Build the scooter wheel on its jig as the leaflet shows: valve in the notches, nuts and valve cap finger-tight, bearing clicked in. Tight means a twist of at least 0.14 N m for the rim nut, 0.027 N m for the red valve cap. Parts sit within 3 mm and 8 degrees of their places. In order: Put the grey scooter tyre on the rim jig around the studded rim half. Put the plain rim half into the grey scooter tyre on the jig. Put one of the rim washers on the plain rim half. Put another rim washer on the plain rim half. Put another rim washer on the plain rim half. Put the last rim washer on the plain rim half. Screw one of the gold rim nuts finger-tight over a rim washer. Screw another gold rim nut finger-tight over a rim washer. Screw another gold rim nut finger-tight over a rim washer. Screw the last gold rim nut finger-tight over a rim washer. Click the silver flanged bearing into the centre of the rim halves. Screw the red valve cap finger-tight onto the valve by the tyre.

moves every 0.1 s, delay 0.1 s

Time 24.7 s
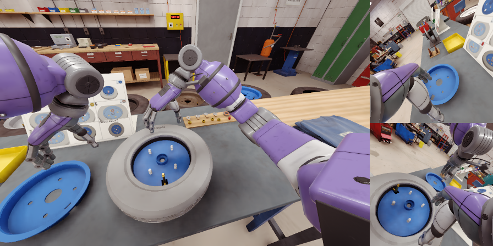C538 R484569336500600500411500454088t515495624i521599625m504598625r488599622e558560321 L422569307500600501589499546087t515504624i521402626m504402626r487401622e416505251 E466538

B526528498
B522524498
B516518499
B511513499
B506507500
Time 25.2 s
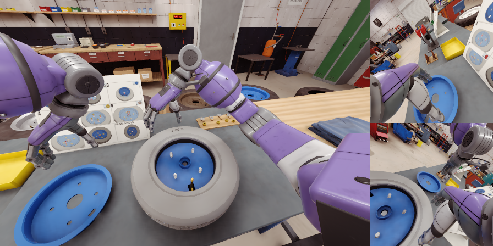C538 R485569336501600500411500454088t515495624i521599625m504598625r488599622e559560321 L423569307501600501589499546087t515504624i521402626m504402626r487401622e417505251 E466538

hold
hold
hold
hold
hold
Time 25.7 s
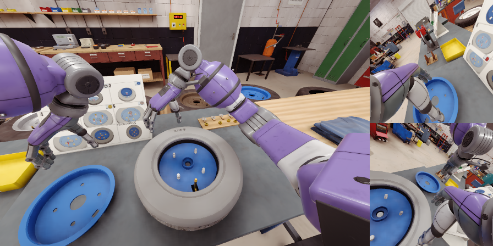C538 R484569336500600500411500454088t515495624i521599625m504598625r488599622e558560321 L422569307500600501589499546087t515504624i521402626m504402626r487401622e416505251 E466538

hold
hold
R490501494501497499500t500504500i500497500m500496500r500498500 L497501493500514499500t500497500i500502500m500503500r500503500
R479502488501495498500t500510500i500491500m500490500r500492500 L493502486501527498500t500491500i500508500m500508500r500509500
R474501485501494498500t500512500i500488500m500487500r500489500 L490501482501532498500t500488500i500511500m500511500r500512500
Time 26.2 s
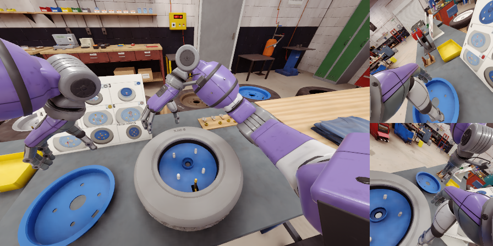C539 R481570334501600500413501451084t515497624i521596625m504596625r488598622e556560321 L421570305501600501594499533084t515503625i521403626m504403626r487403622e414504249 E466538

R475501486501494498500t500512500i500488500m500488500r500489500 L491501482500532498500t500489500i500510500m500512500r500512500e475494464
R476502487501493498500t500512500i500488500m500488500r500489500 L493501484500532498500t500489500i500510500m500512500r500512500e476496462
R476502487502493498500t500512500i500488500m500488500r500489500 L492502484500532498500t500489500i500511500m500512500r500512500e477499460
R475502486502494498500t500511500i500488500m500489500r500488500 L491502483499532498500t500490500i500511500m500512500r500512500
R475502486502494499500t500508500i500495500m500495500r500495500 L492502483499532498500t500491500i500506500m500506500r500505500
